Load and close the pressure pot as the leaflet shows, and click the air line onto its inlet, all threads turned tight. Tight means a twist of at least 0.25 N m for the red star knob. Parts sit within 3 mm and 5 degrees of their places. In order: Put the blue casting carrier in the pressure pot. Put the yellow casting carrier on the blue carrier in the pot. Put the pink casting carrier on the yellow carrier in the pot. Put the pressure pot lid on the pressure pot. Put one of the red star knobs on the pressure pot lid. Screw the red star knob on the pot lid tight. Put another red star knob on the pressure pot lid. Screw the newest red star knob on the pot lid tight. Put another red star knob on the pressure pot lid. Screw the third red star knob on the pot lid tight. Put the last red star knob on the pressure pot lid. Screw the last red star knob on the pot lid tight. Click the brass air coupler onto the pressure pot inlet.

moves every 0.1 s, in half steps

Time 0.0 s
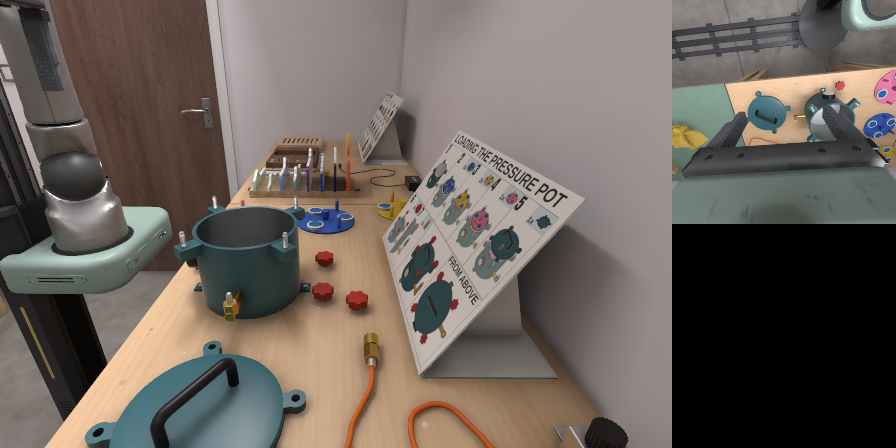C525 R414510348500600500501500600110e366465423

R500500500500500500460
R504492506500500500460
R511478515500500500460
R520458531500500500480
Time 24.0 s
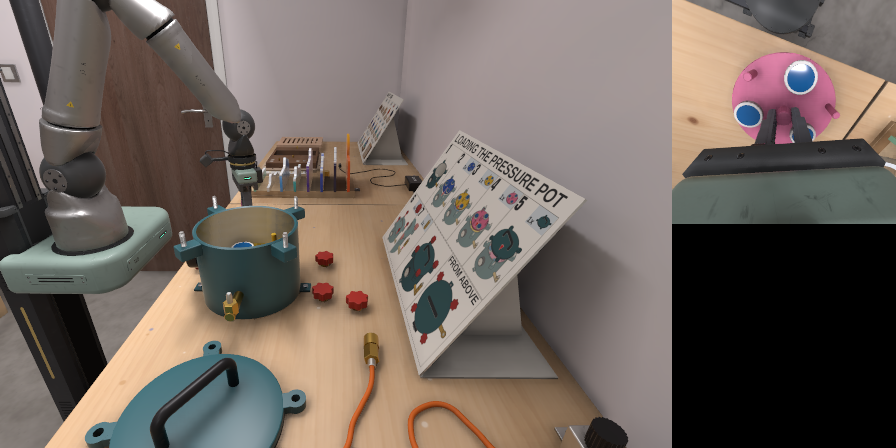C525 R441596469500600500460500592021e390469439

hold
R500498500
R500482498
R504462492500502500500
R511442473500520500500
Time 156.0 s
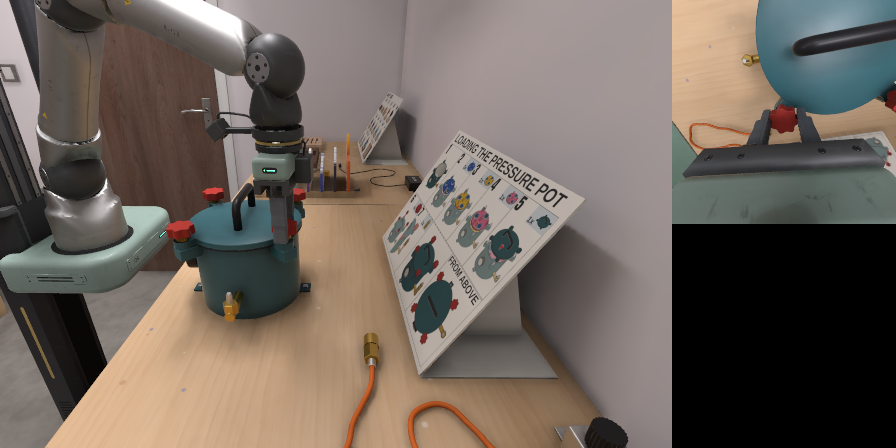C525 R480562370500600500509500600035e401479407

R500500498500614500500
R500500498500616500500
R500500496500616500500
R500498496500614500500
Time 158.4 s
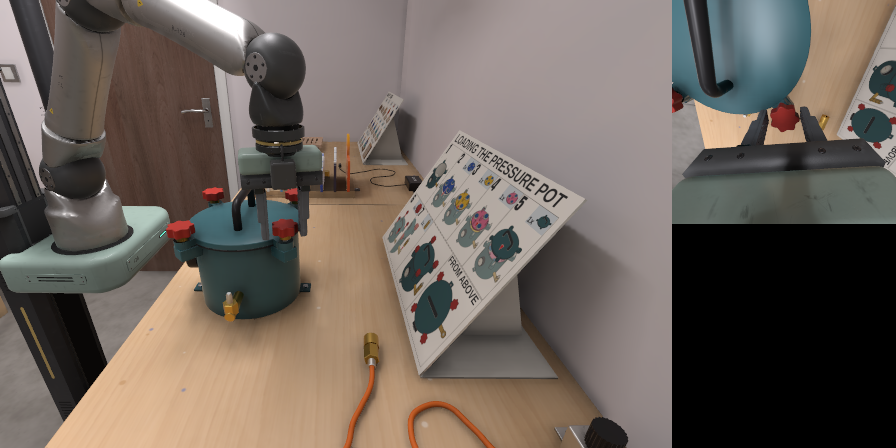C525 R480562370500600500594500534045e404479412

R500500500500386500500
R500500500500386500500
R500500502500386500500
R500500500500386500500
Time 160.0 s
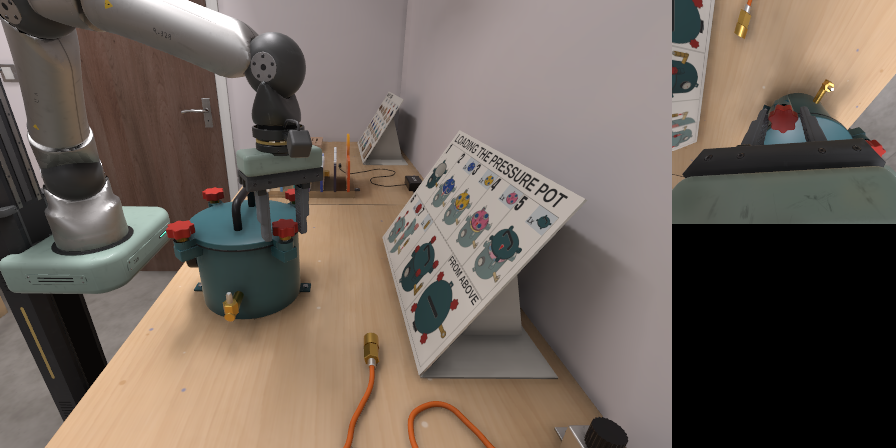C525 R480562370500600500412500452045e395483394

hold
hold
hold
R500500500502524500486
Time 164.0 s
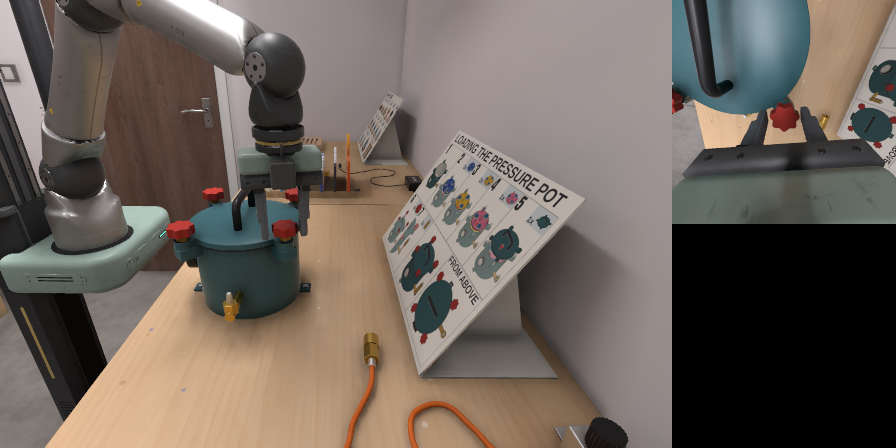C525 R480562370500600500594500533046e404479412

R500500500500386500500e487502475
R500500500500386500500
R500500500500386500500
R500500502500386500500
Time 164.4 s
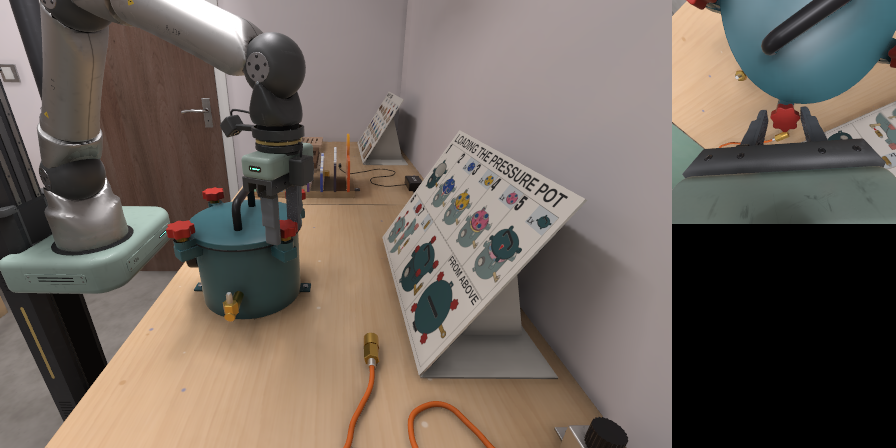C525 R480562370500600500534500594046e402479407

R500500500500386500500
R500500500500386500500
R500500500500386500500
R500500500500386500500
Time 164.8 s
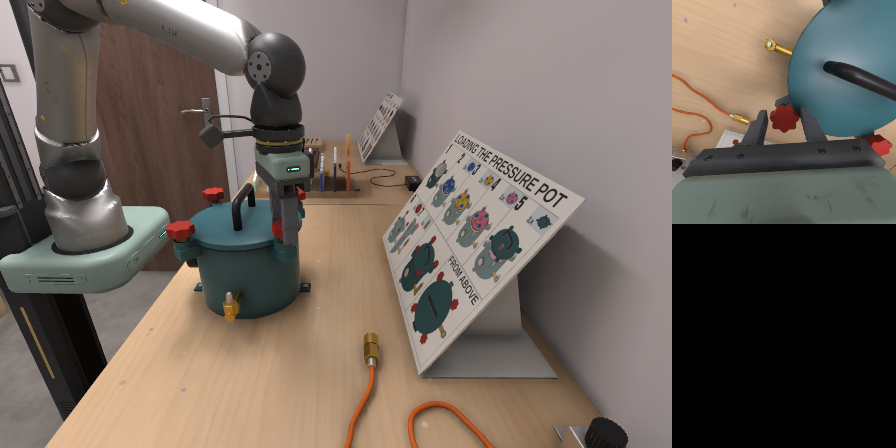C525 R480562370500600500448500585046e399480403

R500500500500386500500
R500500500500386500500
R500500500500386500500e489508471
R500500500500386500500
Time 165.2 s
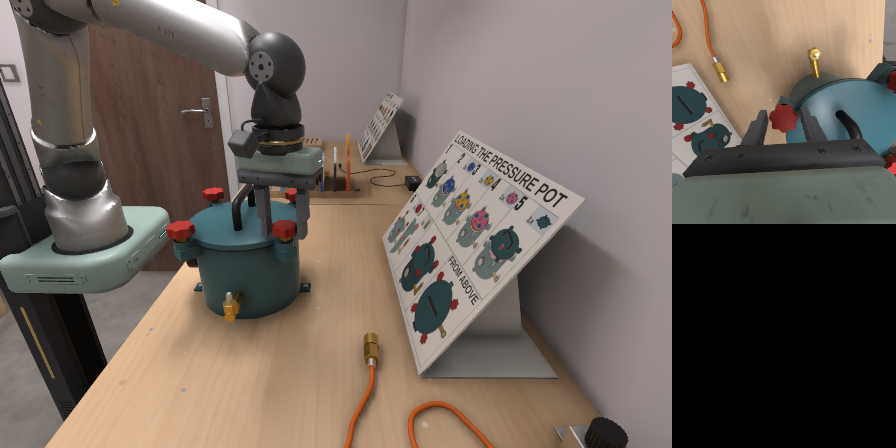C525 R480562370500600500401500514046e397481398

R500500498500390500500
R500502500500410500500
R500500500500436500500
R500500500500466500500
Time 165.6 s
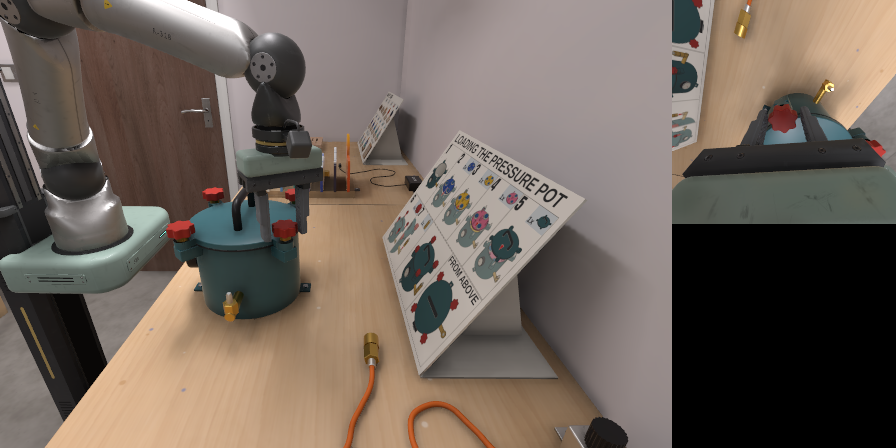C525 R480562370500600500415500447046e395483393

hold
R500500500
hold
R500500500500504500485
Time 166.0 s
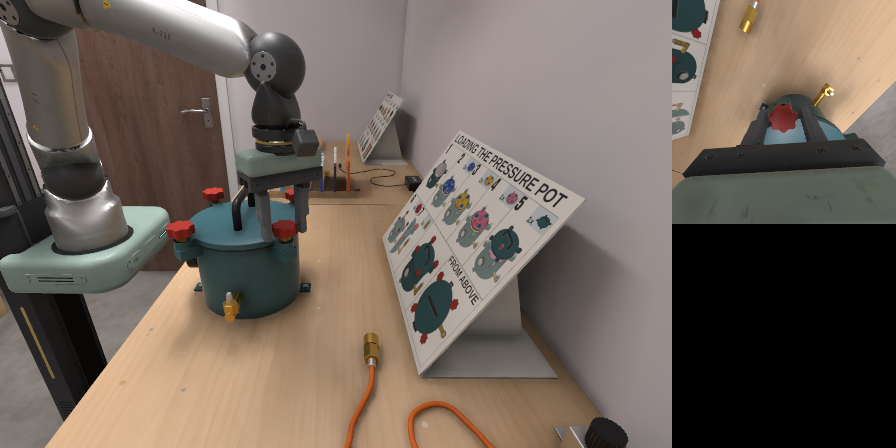C525 R480562370500600500417500444046e395483393

R500500500502524500500
R498500500502552500500
R498500500500582500500
R498500500500604500494
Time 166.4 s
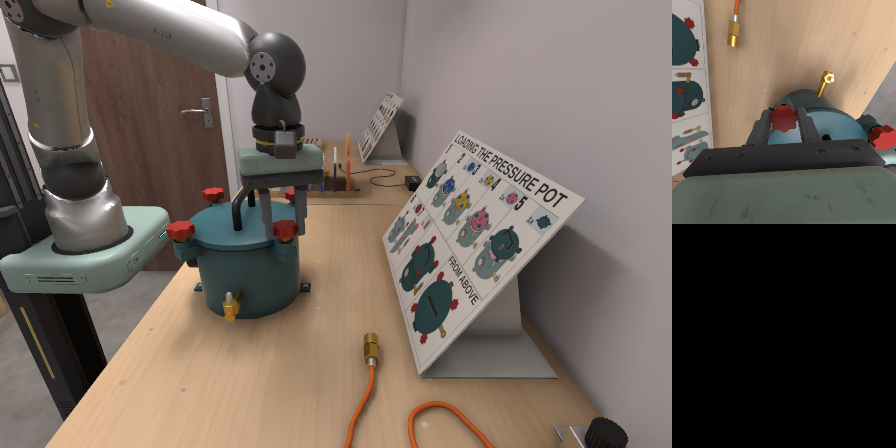C525 R481562370500600500405500469037e396482396

R498500500500614502500
R498500500500614502500
R500500500500614502500
R500500500500616502500
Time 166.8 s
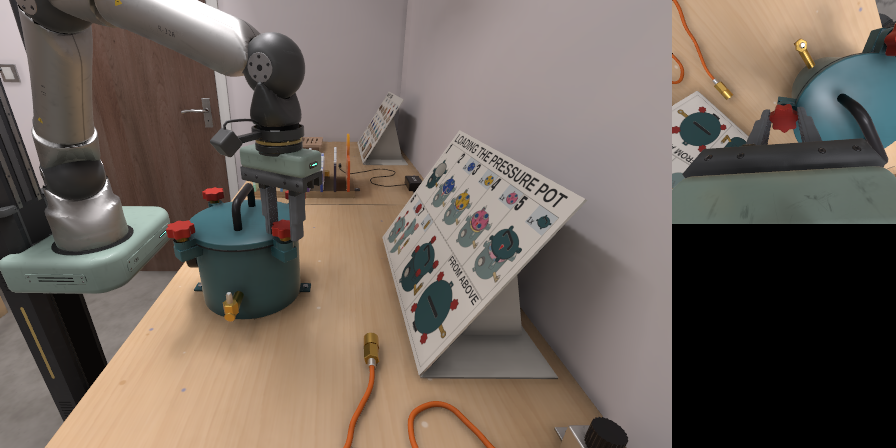C525 R480562370501600500421500561037e399480401

R500500500500616502500
R500500500500614502500
R500500498500614502500
R500500498500614500500e509500514
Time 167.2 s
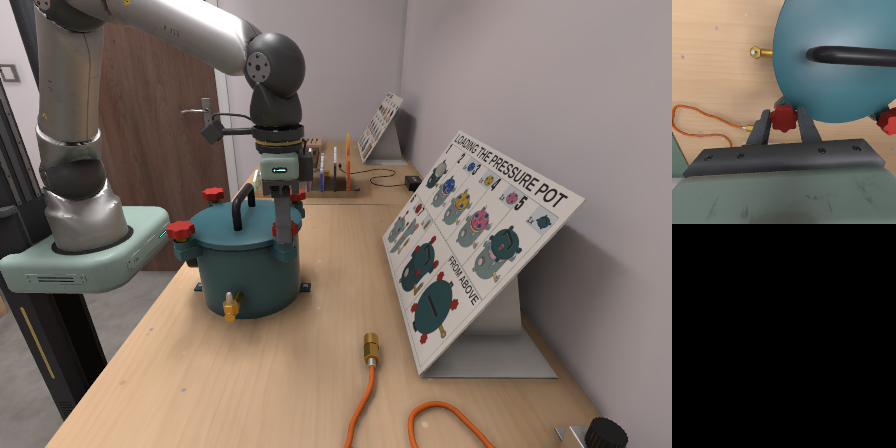C525 R480562370500600500498500600037e401479406

R500500498500614500500
R500500498500614500500
R500500498500614500500
R500500498500616500500
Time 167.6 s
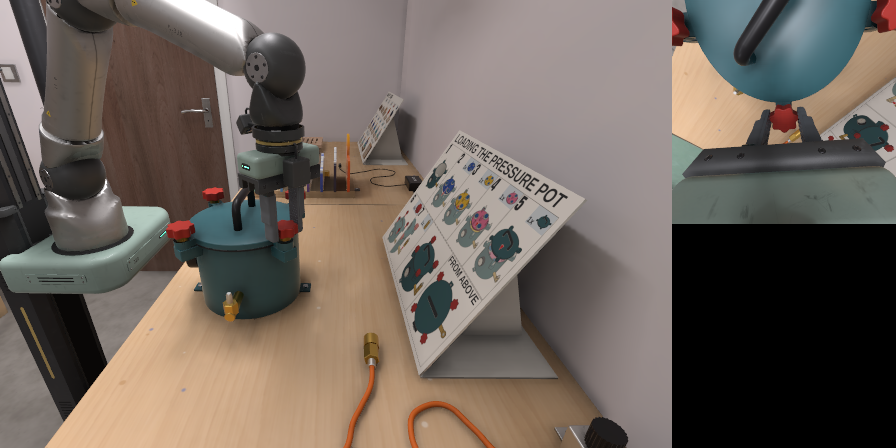C525 R480562370500600500576500565037e403479410

R500500498500616500500
R500500496500614500500
R500500496500614500500
R498500496500614502500
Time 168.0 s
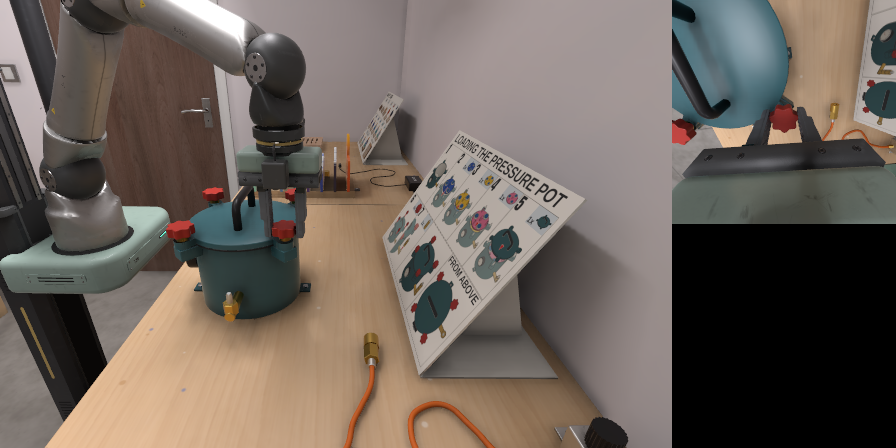C525 R481562370500600500598500481037e406479415

R498500496500614502500
R498500496500616502500e509500514
R498498496500616502500
R498498498500610502500
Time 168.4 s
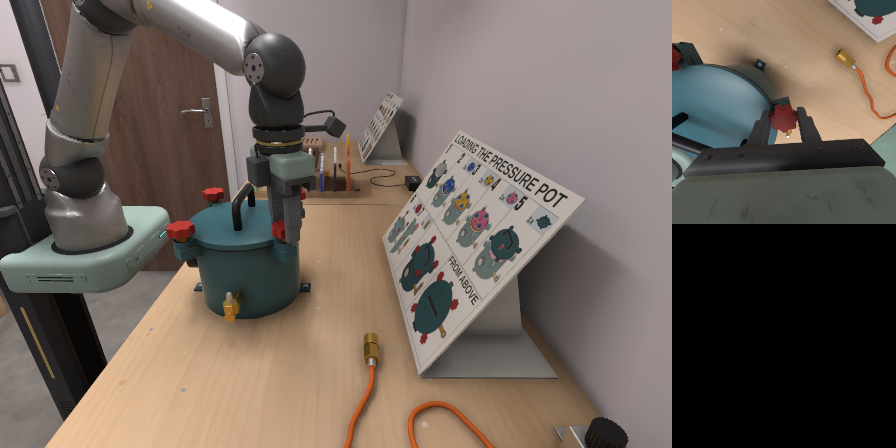C525 R481562370501600500547500412037e408480419

R498498498500590502500
R498498498500560502510
R498498498500510502509
R498500498500460502500
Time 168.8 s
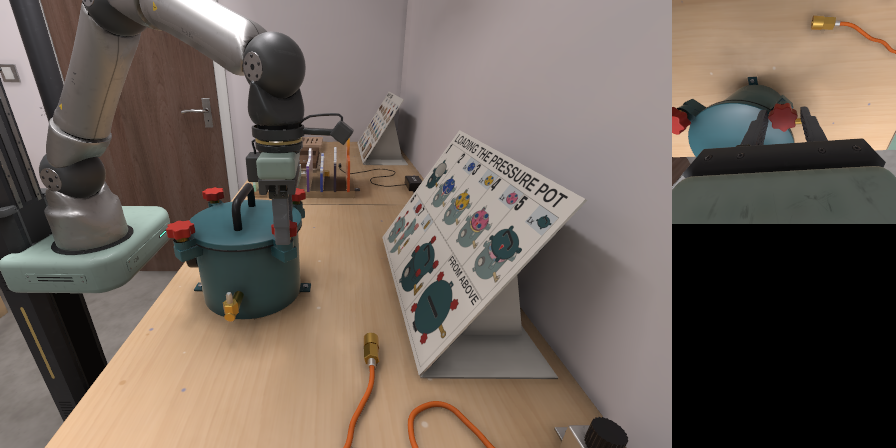C525 R480562370500600500506500400046e409480421

R500502500500420500500
R500500502502396500500
R498500500500386500500
R500500500500386500500
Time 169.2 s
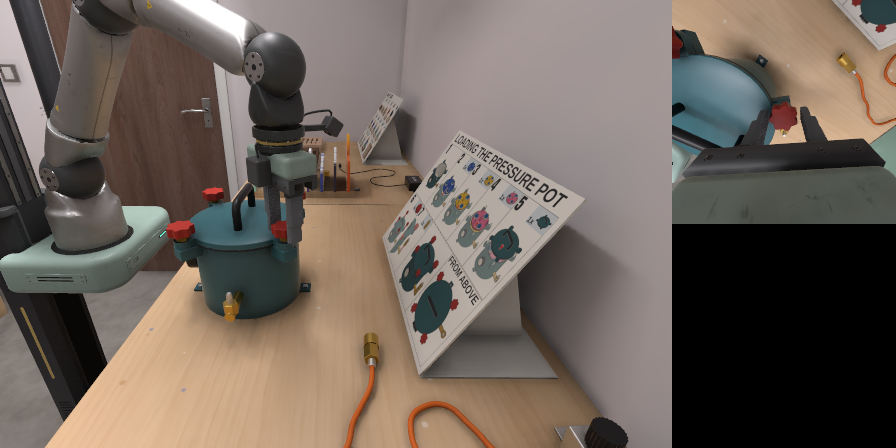C525 R480562370500600500572500430046e407479418

R500500500500386500500
R500500500502386500500
R500500500502386500500
R500500500500386500500
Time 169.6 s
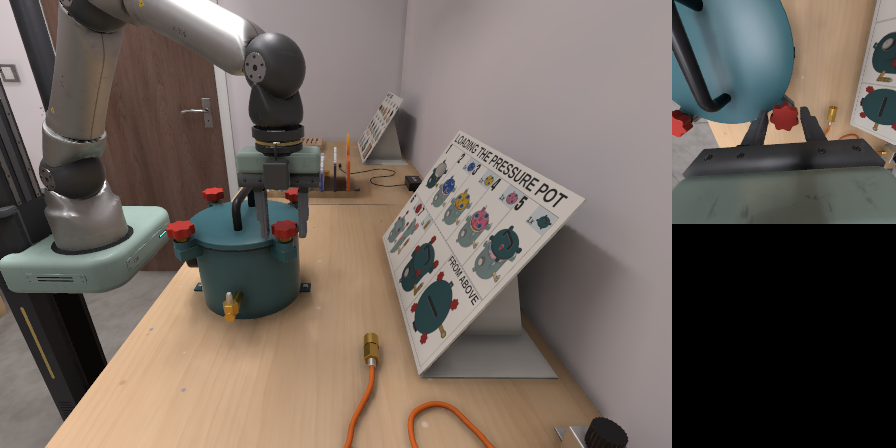C525 R480562370500600500599500511046e405479413

R500500500500386500500e487500477
R500500500500386500500
R500500500500386500500
R500500502500384500500
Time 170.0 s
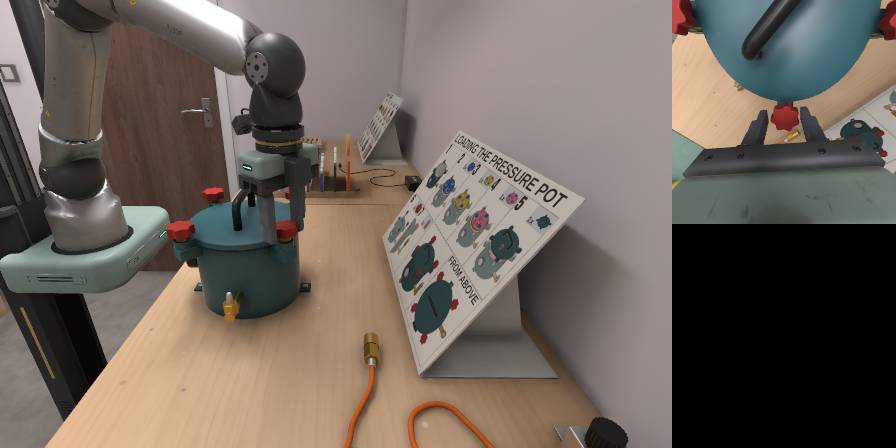C525 R480562370500600500563500578046e402479409

R500500500502386500500
R500500498502386500500
R500500500500386500500
R500500500500386500500
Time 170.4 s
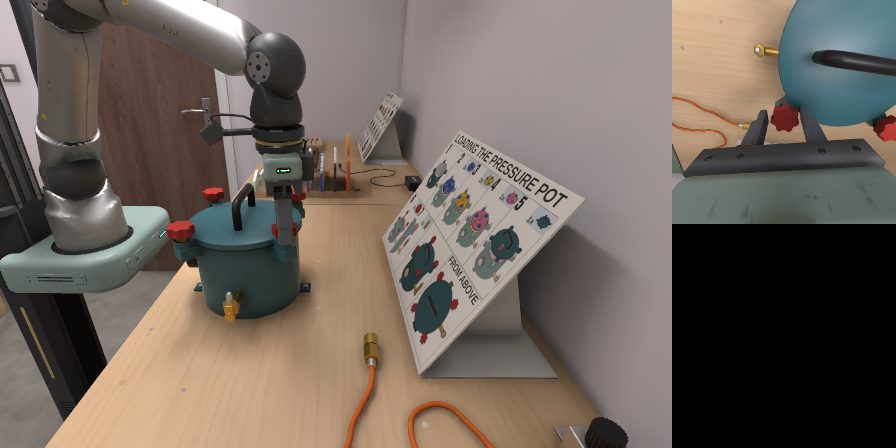C525 R480562370500600500468500595046e400480404

R500500500500386500500
R500500500500386500500e487506473
R500500502500386500500
R500500500502386500500
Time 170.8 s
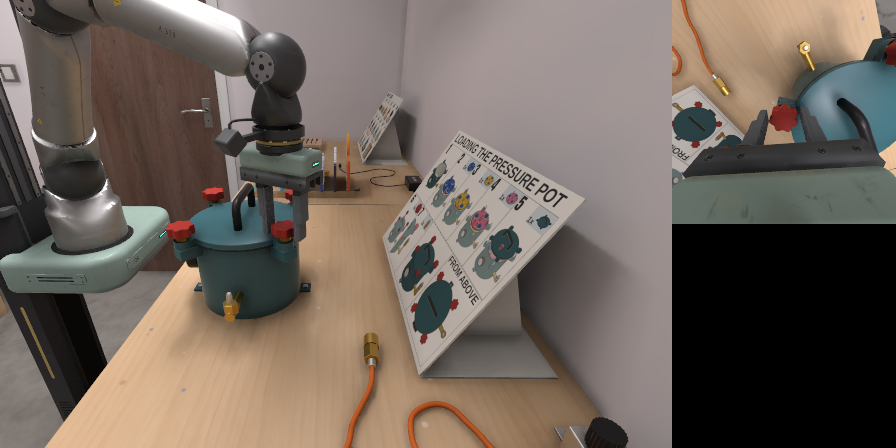C525 R480562370500600500407500536046e398481399

R500500500502386500500
R500502500500390498500
R500500500500410498500
R500498500500436500500
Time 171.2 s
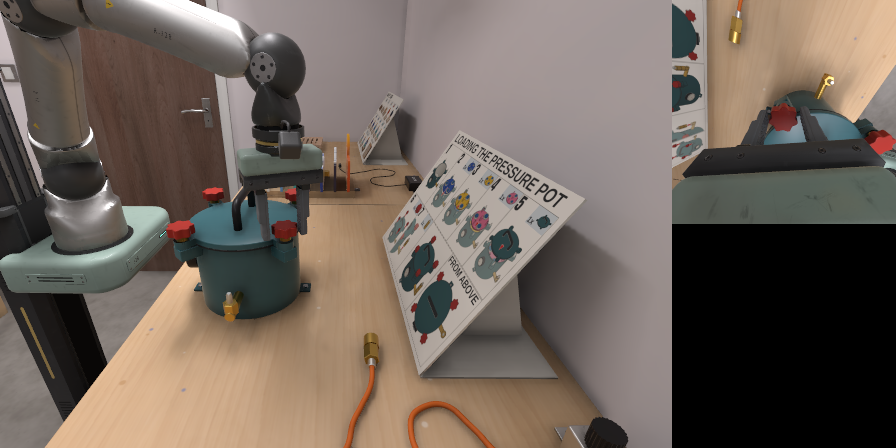C525 R480562370500600500410500457046e396482394

R502500500500466500500
hold
hold
hold
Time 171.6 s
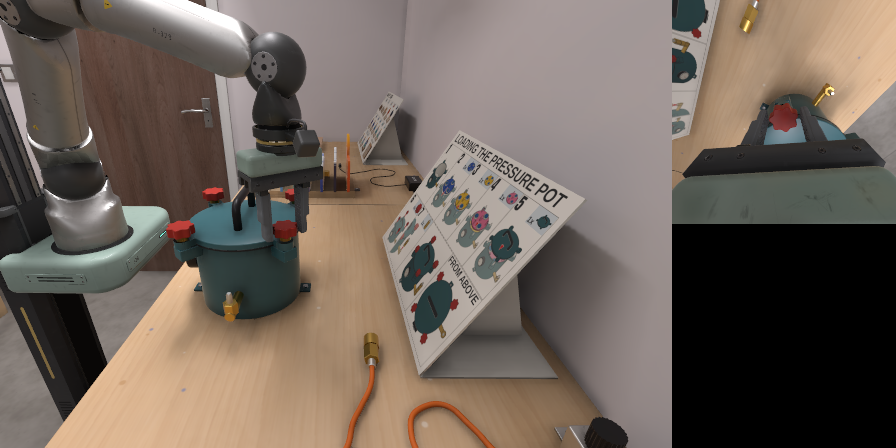C525 R480562370500600500417500444046e396483393

R498500500500524500485
R498500500500554500500
R500500500500582500500
R498500498500604500500
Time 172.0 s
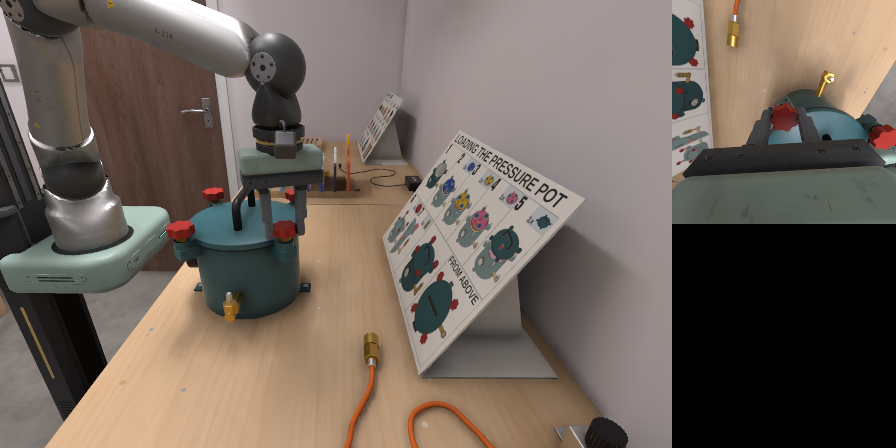C525 R480562370500600500402500479036e396482396

R498500498500612500500
R498500498500616500500
R498500498500616502500
R498500498500614502500
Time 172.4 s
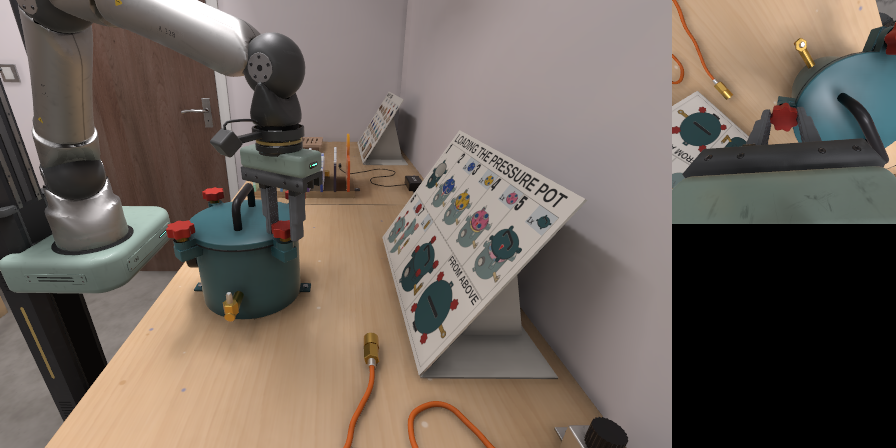C525 R480562370501600500421500562036e399480401

R498500498500614502500
R498500498500616502500
R498500498500616502500e509500514
R498500498500614502500
